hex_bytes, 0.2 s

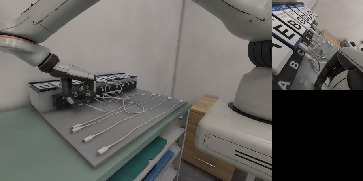R -198 210 504, 16 98 10, 70 -18 69, 0, tips 23 56 154, 27 72 157, 9 64 89, -15 62 79, -32 60 72. Base. Camera 254, 1 27 96, 100 -5 0

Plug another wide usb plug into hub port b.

8487FC80C81480780DFFF8008008007FF80A80C800800800800800800800800800800800800
